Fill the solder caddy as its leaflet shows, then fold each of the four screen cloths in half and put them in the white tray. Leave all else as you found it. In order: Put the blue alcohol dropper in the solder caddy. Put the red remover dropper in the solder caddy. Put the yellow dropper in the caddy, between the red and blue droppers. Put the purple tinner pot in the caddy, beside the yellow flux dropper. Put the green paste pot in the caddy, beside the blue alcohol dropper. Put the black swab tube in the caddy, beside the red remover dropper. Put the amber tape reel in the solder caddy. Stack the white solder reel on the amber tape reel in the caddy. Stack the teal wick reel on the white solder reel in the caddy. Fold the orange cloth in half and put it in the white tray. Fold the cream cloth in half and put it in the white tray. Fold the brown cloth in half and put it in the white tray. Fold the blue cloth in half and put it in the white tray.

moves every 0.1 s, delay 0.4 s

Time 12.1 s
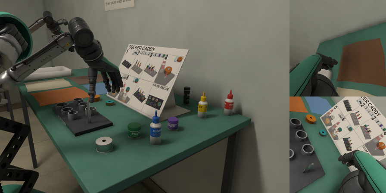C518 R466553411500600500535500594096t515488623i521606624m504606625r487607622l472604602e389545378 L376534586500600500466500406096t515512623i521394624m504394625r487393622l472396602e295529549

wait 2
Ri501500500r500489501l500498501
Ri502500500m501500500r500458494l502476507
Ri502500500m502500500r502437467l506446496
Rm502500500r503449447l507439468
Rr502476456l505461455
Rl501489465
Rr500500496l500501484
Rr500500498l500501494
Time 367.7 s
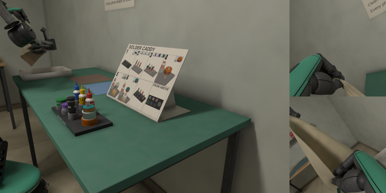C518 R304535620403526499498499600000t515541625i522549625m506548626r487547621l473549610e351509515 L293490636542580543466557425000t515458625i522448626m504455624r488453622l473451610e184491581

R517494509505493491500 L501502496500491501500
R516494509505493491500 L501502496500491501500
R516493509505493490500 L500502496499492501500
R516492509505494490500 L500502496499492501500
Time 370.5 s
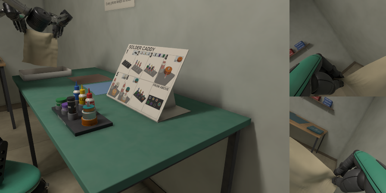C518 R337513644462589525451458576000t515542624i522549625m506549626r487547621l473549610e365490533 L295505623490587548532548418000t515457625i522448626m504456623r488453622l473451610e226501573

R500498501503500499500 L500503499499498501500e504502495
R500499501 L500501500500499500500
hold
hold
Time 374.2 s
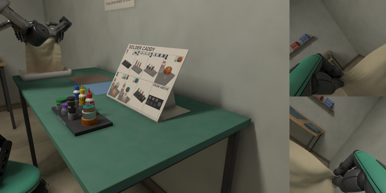C518 R338522646467588534448453571000t515542624i522549625m506549626r487547621l473549610e359509534 L295520621485588544538547420000t515457625i522448626m504456623r488453622l473451610e232517567

hold
hold
L500500500
hold
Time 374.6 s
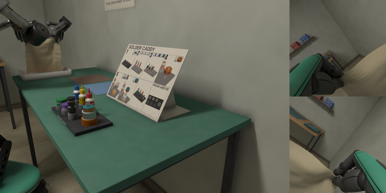C518 R338522646467588534448453571000t515542624i522549625m506549626r487547621l473549610e359509534 L295520621485588544538547420000t515457625i522448626m504456623r488453622l473451610e232517566

hold
hold
hold
R500501499 L500501498
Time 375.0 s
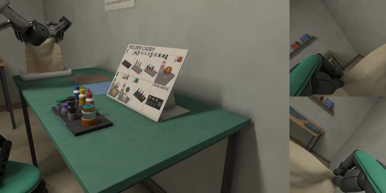C518 R338522646467588534448453571000t515542624i522549625m506549626r487547621l473549610e359509534 L295520621485588544538547420000t515457625i522448626m504456623r488453622l473451610e232517566

R501502499501499499500 L501502497500501499500
R501503499501498499500 L502503494501501498500e496501500
R501505499500497500500 L503505492501502497500e495500501
R501507499500496500500 L504508492501502497500e494501501
R501509499500496500500 L503510493501502497500e494502500
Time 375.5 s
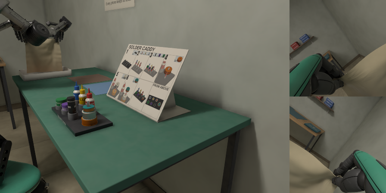C518 R338523646467588534448453571000t515542624i522549625m506549626r487547621l473549610e359509534 L295521620485588544538547420000t515457625i522448626m504456623r488453622l473451610e232517566

R500512501 L501512496e493502501
R498512502500499499500 L498513500500501499500e493501503
R496512504500500498500 L496513504499500499500e492501502
R495511507500501498500 L494511507e493502500
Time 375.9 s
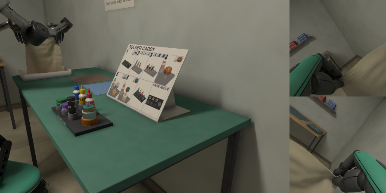C518 R338525645466588533445453569000t515542624i522549625m506549626r487547621l473549610e358508534 L297523618490588546537546420000t515457625i522448626m504456623r488453622l473451610e230517566

R494509509500502497500 L493509510498500499500e494505496
R493509509499503497500 L492509511497499499500e494505495
R493509509499503497500 L493509511498499499500
R494509508 L493509511499499499500
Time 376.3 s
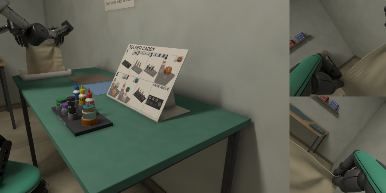C518 R338530646466588532443453568000t515542624i522549625m506549626r487547621l473549610e357509535 L296528617492588546537546419000t515457625i522448626m504456623r488453622l473451610e227518567

R495510508499501498500 L493510510498499500500
R494509509 L493510510498499500500
R494509509499501499500 L494510510498499500500
R495510508499502499500 L493510510
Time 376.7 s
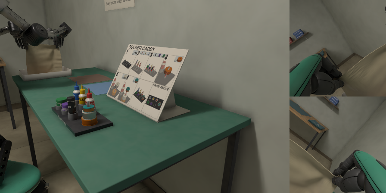C518 R335535650471590532443457570000t515542624i522549625m506549626r487547621l473549610e354509539 L293533623493590543538543418000t515457625i522448626m504456623r488453622l473451610e224520566

R495509508499502499500 L493510509499500500500
R494510508499501499500 L493510509498500500500
R494510508498501499500 L494510510
R494510509499501499500 L494510510499501499500e492497507
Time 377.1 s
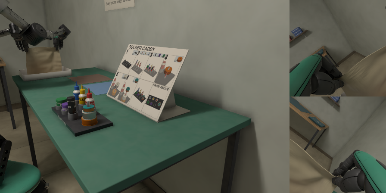C518 R333539654473591531444459572000t515542624i522549625m506549626r487547621l473549610e351509542 L290537627492591541540540417000t515457625i522448626m504456623r488453622l473451610e222520566

R495509509499501498500 L493510510499501499500e490497508
R495509509499502498500 L493509511499501499500
R495509509499502499500 L493510511498501499500
R495510508499501499500 L493510510498502499500
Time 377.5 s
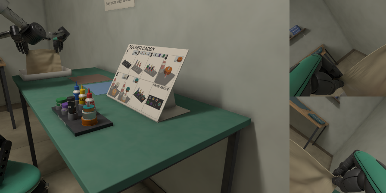C518 R330544658474592529445461574000t515542624i522549625m506549626r487547621l473549610e348508546 L287542631492592539540538417000t515457625i522448626m504456623r488453622l473451610e219520567

R495510508499501499500 L494510509
R495510508499501499500 L494510509499501499500
R495510508499501499500 L494511508
R496511508498501498500 L495512508498500498500
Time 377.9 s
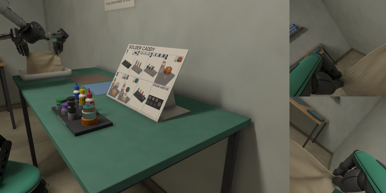C518 R328548661476593528446463576000t515542624i522549625m506549626r487547621l473549610e345506550 L284546636494593537539536415000t515457625i522448626m504456623r488453622l473451610e216520569

R496513507 L496512507498500498500
R497512506498500498500 L496513506498500499500
R498513505 L497513504498500499500
R499513503499500499500 L498513502
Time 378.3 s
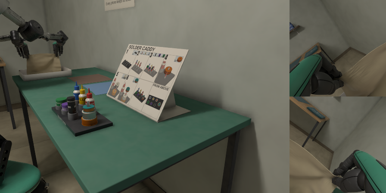C518 R326553665478594526446466577000t515542624i522549625m506549626r487547621l473549610e341503555 L282551639496593535538534414000t515457625i522448626m504456624r488453622l473451610e214520569

R502512498 L501512497
R504511494 L504512493
R506511491 L506511491
R506511490 L506510490
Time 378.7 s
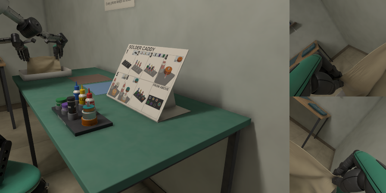C518 R325558667479595524445469578000t515542624i522549625m506549626r487547621l473549610e338500559 L281556642497595532538531413000t515457625i522448626m504456624r488453622l473451610e213520568

R506510489501500501500 L506509489501500501500
R506509490502500501500 L506509489502500501500
R506509490502500501500 L506509489502500501500
R506509489502500501500 L506509489502500501500
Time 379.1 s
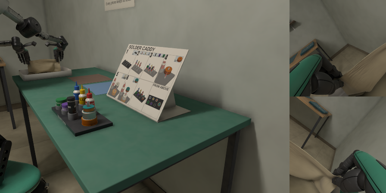C518 R327564664480595524445469578000t515542624i522549625m506549626r487547621l473549610e338502557 L282562639498595532538531413000t515457625i522448626m504456624r488453622l473451610e215522566

R505509490502500501500 L505508491
R505508492 L504507492501500500500e503500499
R503507494 L503507494
R502506496500500501500 L502505496
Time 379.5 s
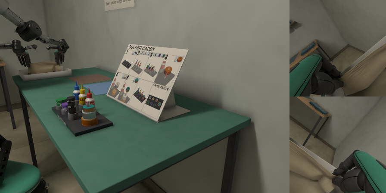C518 R329568660479594526446466577000t515542624i522549625m506549626r487547621l473549610e340507552 L285566635496594535538533414000t515457625i522448626m504456624r488453622l473451610e217523563

R501504497 L502504496500500501500
R501501498
hold
R500500500 L500500500
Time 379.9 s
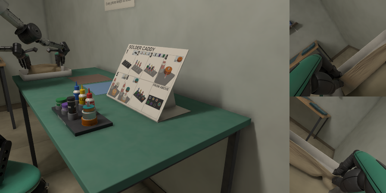C518 R331571657478594527446465577000t515542624i522549625m506549626r487547621l473549610e340508550 L287569632496593536538535414000t515457625i522448626m504456624r488453622l473451610e218523563

hold
hold
hold
hold
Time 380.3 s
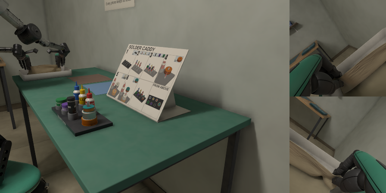C518 R331572656477593528447464577000t515542624i522549625m506549626r487547621l473549610e340509550 L287570631495593536537535414000t515457625i522448626m504456624r488453622l473451610e219523562

R501500499 L501500499
R501501498501500500500 L501501498
R502503496 L502503496501500501500
R504505494501500500500 L504504493
R505507491502499501500 L506506491502499501500
